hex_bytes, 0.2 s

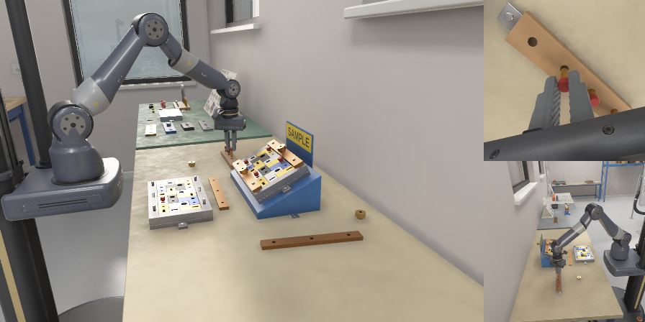R -53 393 1325, 0 100 1, -96 0 27, 12. Base. Camera 457, -1 32 95, 100 3 0

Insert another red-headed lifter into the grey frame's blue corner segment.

9497FB6C4800800800FF8800800800
